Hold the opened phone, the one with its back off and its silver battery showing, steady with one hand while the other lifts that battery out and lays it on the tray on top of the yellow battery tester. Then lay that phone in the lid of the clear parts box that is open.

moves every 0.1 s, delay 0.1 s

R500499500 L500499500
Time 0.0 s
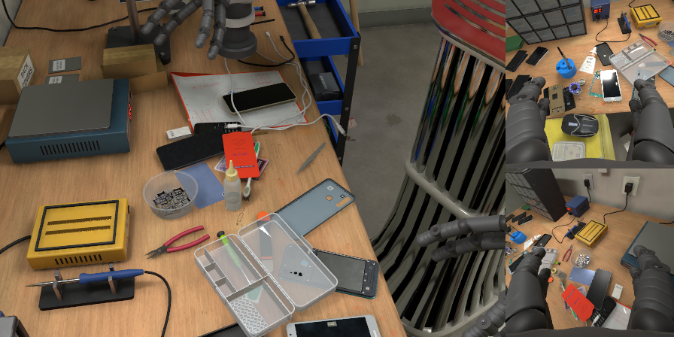C544 R469621459453556432427518566126t518426647i518574647m482574647r482426647e529590574 L560633334425564486495516599126t518574647i518426647m482426647r482574647e668641366

Re499496501
Re497488502
Re496484502
Re496485502
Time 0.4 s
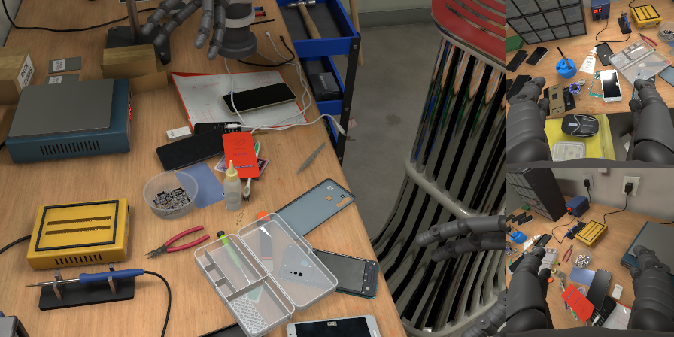C544 R469621458453556432427518566126t518426647i518574647m482574647r482426647e528586574 L560633334425564486495516599126t518574647i518426647m482426647r482574647e668641366

Re497487502
Re497487501
Re497487501
hold
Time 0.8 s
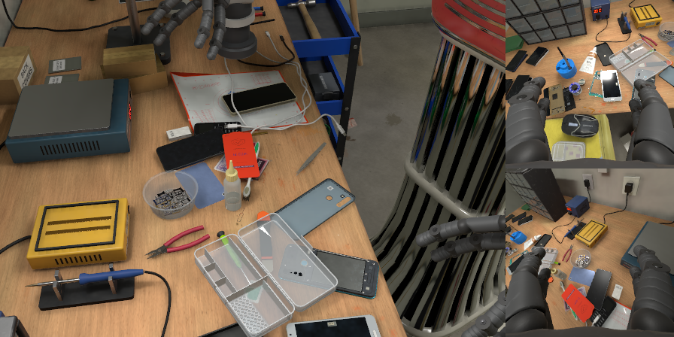C544 R469621459453556432427518566126t518426647i518574647m482574647r482426647e527581575 L560633334425564486495516599126t518574647i518426647m482426647r482574647e668641366

Re498491501
Re497488500
hold
Re498491500
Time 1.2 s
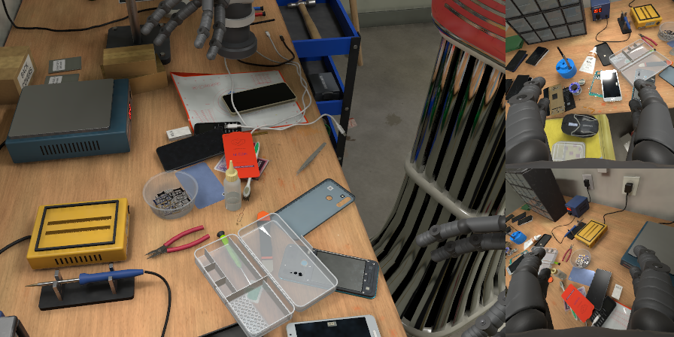C544 R468621458453556432427518566126t518426647i518574647m482574647r482426647e526578575 L560633334425564486495516599126t518574647i518426647m482426647r482574647e668641366

hold
Re498491500
hold
Re498492499
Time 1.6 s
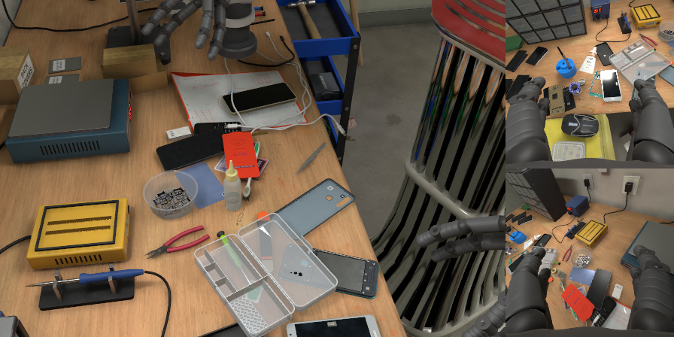C544 R468621458453556432427518566126t518426647i518574647m482574647r482426647e525574574 L560633334425565486495516599126t518574647i518426647m482426647r482574647e668641366

hold
Re498492499
L501499501
hold
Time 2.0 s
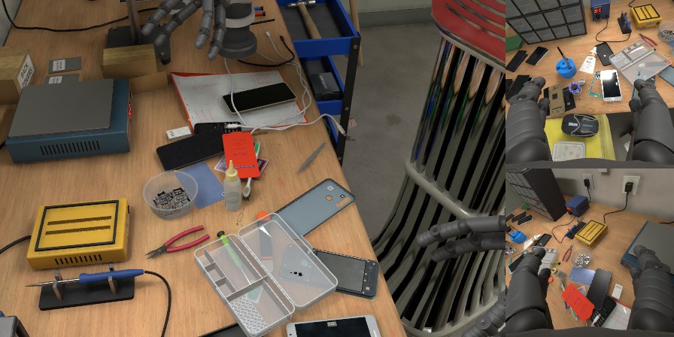C544 R468621458453556432427518566126t518426647i518574647m482574647r482426647e524571574 L560633334425564486495516599126t518574647i518426647m482426647r482574647e668641366

hold
hold
Rt500502501i500499500m500499500r500501500
Rt500524508i500488505m500488505r500512505
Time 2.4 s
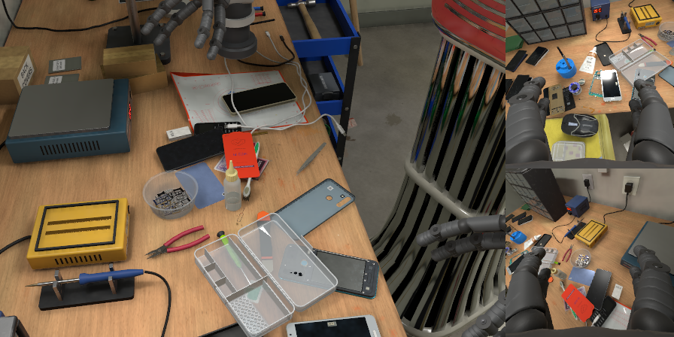C544 R469621458453556432427518566126t518426647i518573647m482573647r482427647e524571574 L560633334425565486495516599126t518574647i518426647m482426647r482574647e668641366

Rt500557510i500466510m500466510r500534510
Rt500584498i500451509m500451509r500549509
Rt500590477i500452505m500452505r500548505
Rt500559476i500462500m500462500r500538500
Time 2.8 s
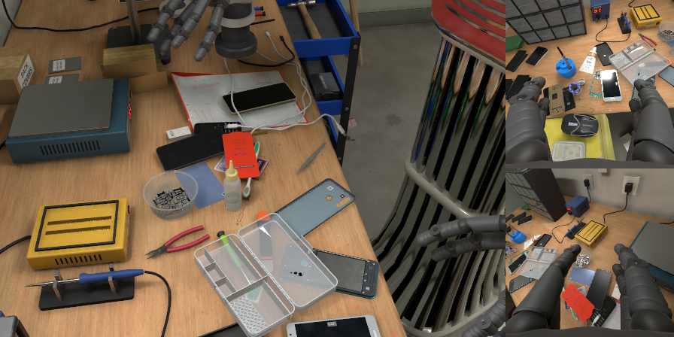C544 R469621458453556432427518566005t518510650i518531657m482531657r482469657e524571574 L560633334425564486495516599126t518574647i518426647m482426647r482574647e668641366

Rt500528484
Rt500513491i500486499m500493499r500507499
Rt497508494i500477494m500496495r500504495
Rt490497498i500474481m500494483r500506483
